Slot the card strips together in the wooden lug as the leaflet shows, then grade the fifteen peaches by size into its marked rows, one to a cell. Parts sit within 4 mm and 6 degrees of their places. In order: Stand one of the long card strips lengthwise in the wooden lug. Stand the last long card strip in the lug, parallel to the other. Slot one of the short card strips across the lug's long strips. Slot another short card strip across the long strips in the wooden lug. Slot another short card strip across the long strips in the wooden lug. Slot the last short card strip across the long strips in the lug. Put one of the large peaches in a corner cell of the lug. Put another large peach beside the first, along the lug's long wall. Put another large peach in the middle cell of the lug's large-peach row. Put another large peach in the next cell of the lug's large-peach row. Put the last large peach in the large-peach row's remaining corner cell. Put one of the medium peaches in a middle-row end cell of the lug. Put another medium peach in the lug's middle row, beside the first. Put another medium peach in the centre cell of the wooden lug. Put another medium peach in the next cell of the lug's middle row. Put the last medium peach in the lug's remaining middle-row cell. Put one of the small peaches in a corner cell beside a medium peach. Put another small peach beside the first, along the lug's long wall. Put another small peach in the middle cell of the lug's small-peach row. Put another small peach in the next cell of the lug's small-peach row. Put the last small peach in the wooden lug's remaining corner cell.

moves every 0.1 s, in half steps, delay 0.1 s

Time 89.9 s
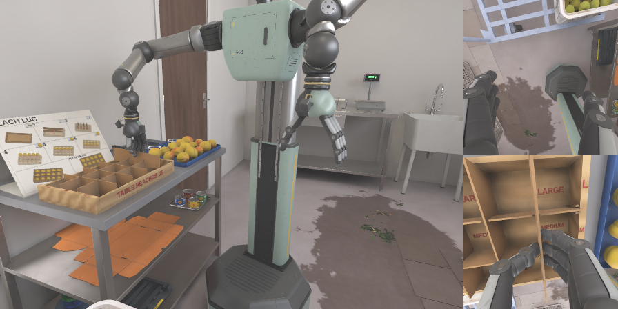C516 R397580532500599511536489593000t500492644i523507646m500507646r477507646e397472588 L550542410500600499419500559126t500576645i523426647m500426647r477426647e602418429

R497508503499500496500
R497514503499500496500
R499522502
R501528502
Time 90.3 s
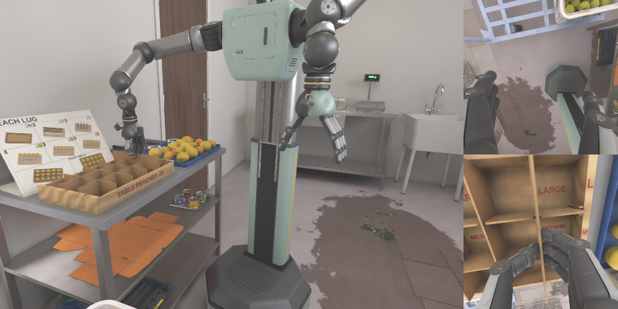C516 R397584532504599511536489593000t500492644i523507646m500507646r477507646e397473588 L549542410500600499419500559126t500576645i523426647m500426647r477426647e602418429

R501530502
R501524502
R502516501
hold
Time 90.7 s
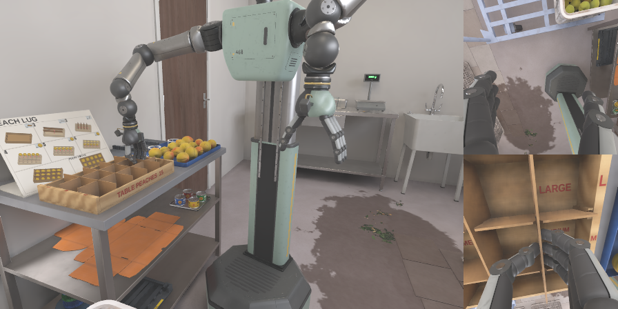C516 R397589532504599511536489593000t500492644i523507646m500507646r477507646e398476586 L549542410500600499419500559126t500576645i523426647m500426647r477426647e602418429

R501500502
hold
hold
hold
hold
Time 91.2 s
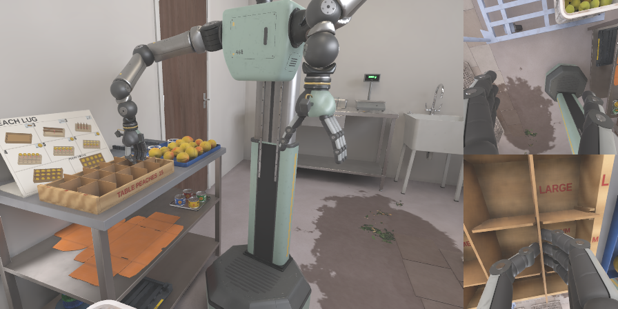C516 R397589532503599510536489593000t500492644i523507646m500507646r477507646e398476586 L550542410500600499419500559126t500576645i523426647m500426647r477426647e602418429

hold
hold
R499498502
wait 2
Rt500508496i500495498m500494497r500495498
Rt500501500i500499500m500499500r500499500
Rt500499500i500501500m500501500r500501500
hold
Rt500499500i500501500m500501500r500501500
Ri500501500m500501500r500501500
Rt500496500i500505500m500505500r500505500
Rt500495499i500504499m500504499
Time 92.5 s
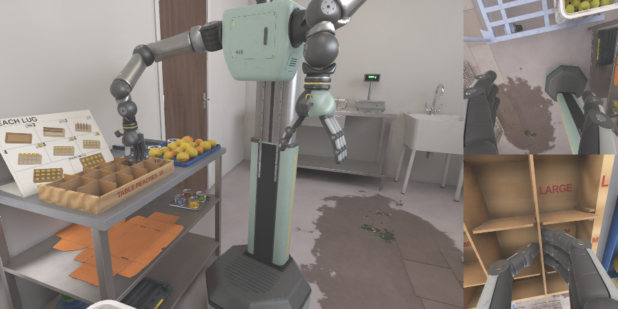C516 R396589533503599510536489593002t500489645i523509647m500509647r477510646e398476586 L549542410500600499419500559126t500576645i523426647m500426647r477426647e602418429

Ri500504500m500504500r500503500
Rt500497500
R502492501
R502476501i500501500m500501500r500501500
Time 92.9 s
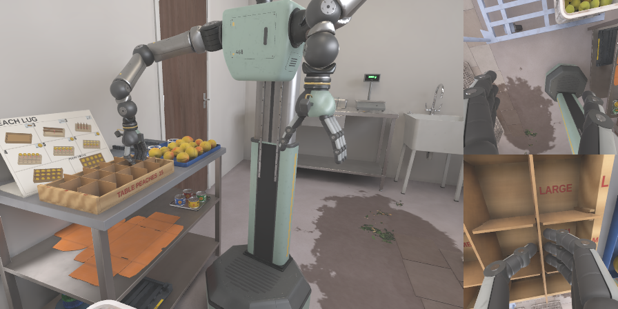C516 R396589533503599511536489593011t500485644i523513646m500513647r477513646e398476586 L549542410500600499419500559126t500576645i523426647m500426647r477426647e602418429

R502458501
R504440501i500501500
R504438501
R501452502
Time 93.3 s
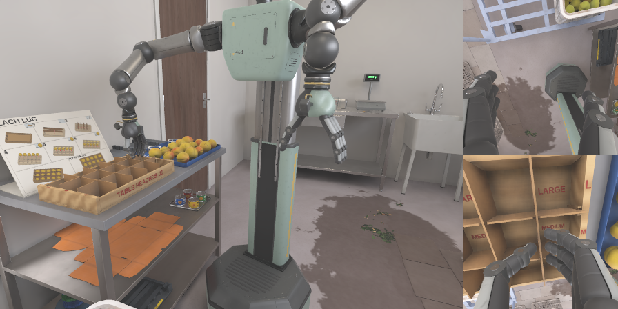C516 R397577533503599510536489593012t500484644i523514646m500514647r477514646e397471590 L549542410500600499419500559126t500576645i523426647m500426647r477426647e602418429

R500472500
R502488501
hold
hold
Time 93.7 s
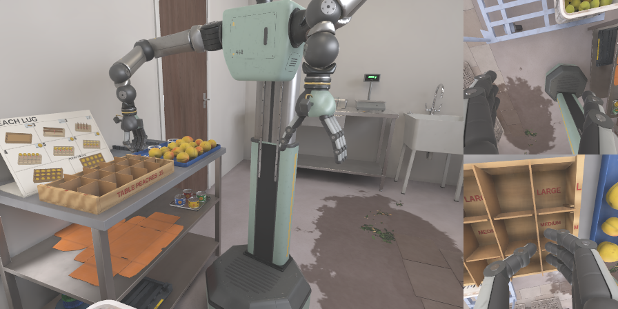C516 R397574533503599510536489593012t500484644i523514646m500514647r477514646e397469591 L549542410500600499419500559126t500576645i523426647m500426647r477426647e602418429

hold
B502501505
B509503519
B517505536
B523507549
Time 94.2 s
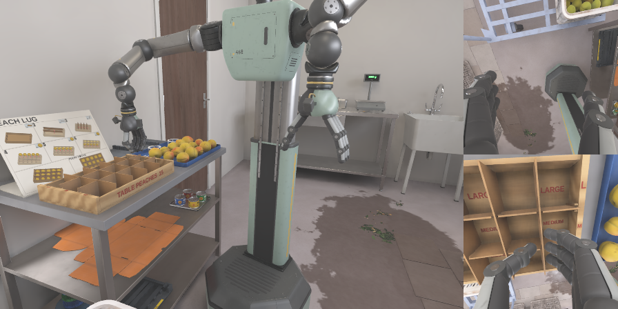C516 R397574525503599510533490594012t500484644i523514646m500514647r477514646e394470579 L554542409500600499417501555126t500576645i523426647m500426647r477426647e608418429

B526508555
B525508553
R503496505 B520507543
B512504525
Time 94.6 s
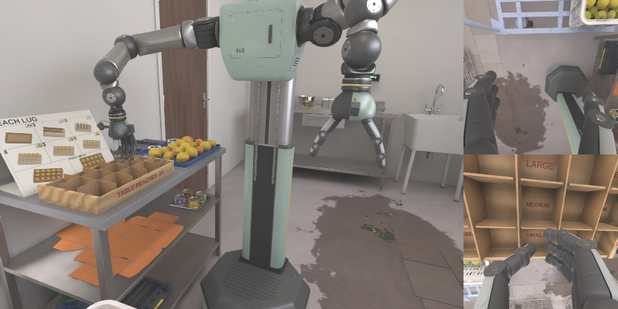C516 R400574490501599511517489598012t500484644i523514646m500514647r477514646e389470545 L573543400500600500409500542126t500576645i523426647m500426647r477426647e623418430

B505501512
B507499518
B515497534
B522496548
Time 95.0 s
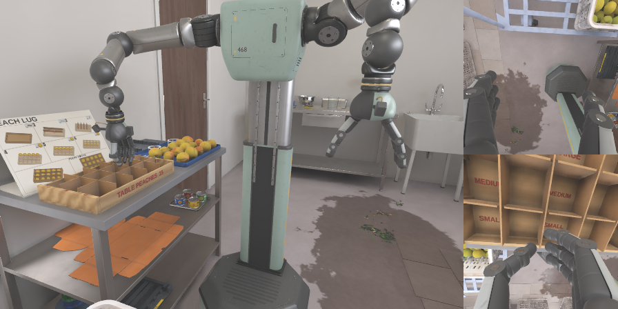C516 R402573482500599511512489599012t500484644i523514646m500514647r477514646e388469538 L580542401500600499407500537126t500576645i523426647m500426647r477426647e627418432

B525496554
B524497550
B518498538
B509499520
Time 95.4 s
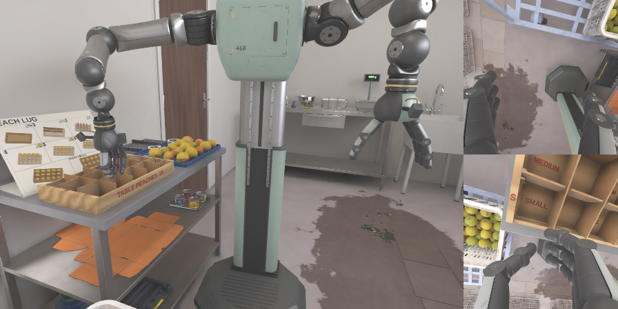C516 R407575448499599512496488599012t500484644i523514646m500514647r477514646e384470501 L596543398500600500402500521126t500576645i523426647m500426647r477426647e638418438

hold
hold
hold
hold
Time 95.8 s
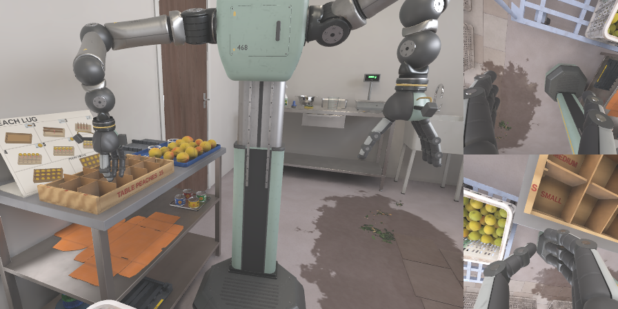C516 R408573448498599511494489599012t500484644i523514646m500514647r477514646e384469500 L599542401500600499402500519126t500576645i523426647m500426647r477426647e639418439

hold
hold
hold
hold
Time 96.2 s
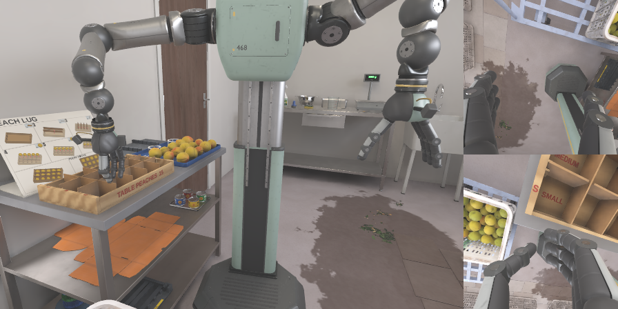C516 R408574446499599511494489599012t500484644i523514646m500514647r477514646e384470499 L598543400500600500402500519126t500576645i523426647m500426647r477426647e638418439

hold
hold
Rt500495503i500508503m500505502r500508503
Rt500479506i500532506m500521505r500533506
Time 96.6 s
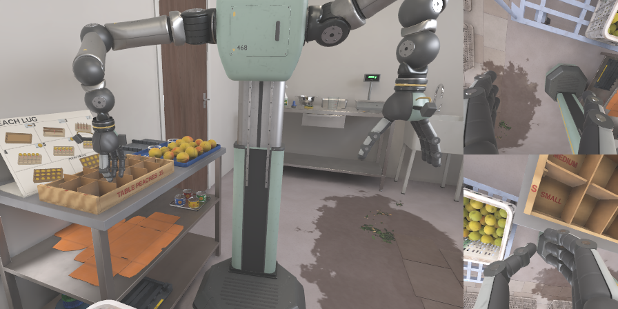C516 R408574447498599511494489599012t500484644i523514646m500514647r477514646e384469500 L598542400500600499402500519126t500576645i523426647m500426647r477426647e638418439

Rt500461505i500559499m500542504r500559500
Rt500447499i500576482m500551499r500568488
Rt500457496i500552483m500541495r500551484
Rt500473495r500528486
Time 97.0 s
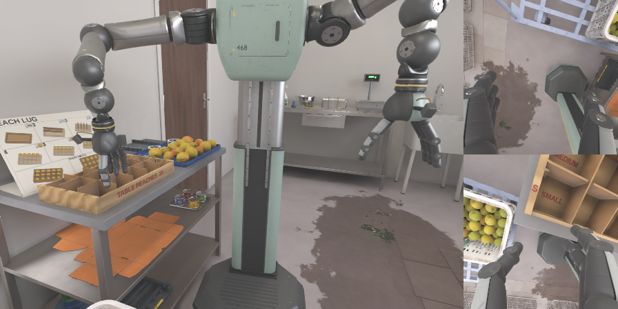C516 R408574446499599511494489599079t500453651i523568649m500550652r477566650e384470500 L598542400500600500402500519126t500576645i523426647m500426647r477426647e638418439

Rt500485495i500513491r500514491
Ri500510492
Rt500497498m500500499r500510492
R505498514500502500500t500502499m500496500
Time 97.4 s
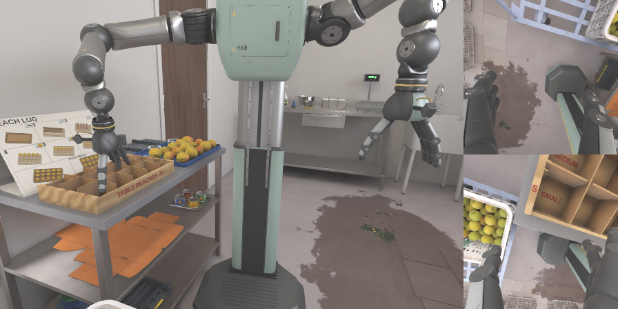C516 R408574447499599511494489599126t500425646i523601631m500573647r477596635e384470500 L598542400500600500402500519126t500576645i523426647m500426647r477426647e638418439

R508498531500508500500t500507500m500493500
R514500555500514500500t500509500m500491500
R521500578502520499500t500511500m500490500
R525500593502524499500t500509500m500489500
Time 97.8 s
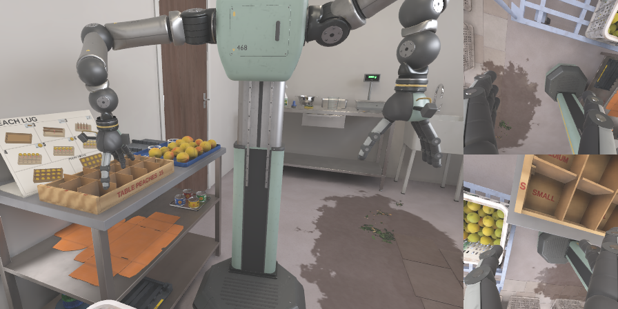C516 R410574455500599511501489599114t500433645i523598633m500564647r477601630e382468508 L598542400500600500402500519126t500576645i523426647m500426647r477426647e638418439

R527500600502524499500t500508500m500489500
R527500600503526497500t500506500m500489500
R527500600503526497500t500506499m500489500
R527500602502526499500t500506499m500496500
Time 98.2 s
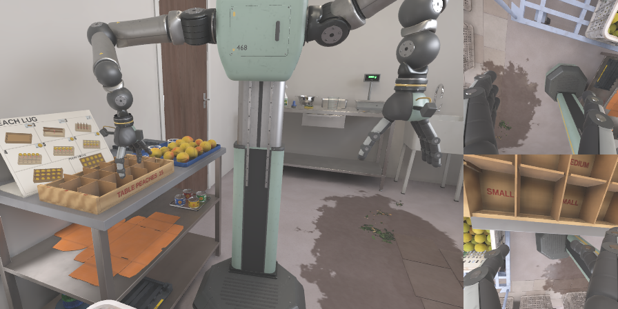C516 R415574474503599513518487597094t500441646i523598633m500553647r477602630e381465519 L598542400500600500402500519126t500576645i523426647m500426647r477426647e638418439

R529500603502526499500t500507499m500496500
R529500603501526498500t500508500
R527500602501526496500t500500501m500493500
R527500602503526497500t500498500m500500499e513460561
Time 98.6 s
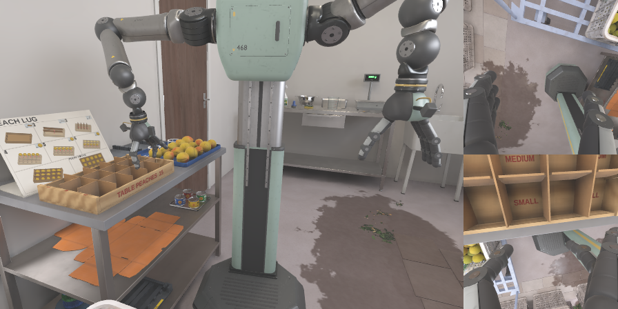C516 R422575499507599513539485591080t500449645i523598633m500546647r477602630e383454538 L598542400500600500402500519126t500576645i523426647m500426647r477426647e638418439

R527500602502526499500t500500499m500500499e518464558
R527500602502526499500t500505499m500502500
R527500602502526499500t500507500i500503497m500491500r500500499
R529500603501526498500t500501500i500504496m500500501
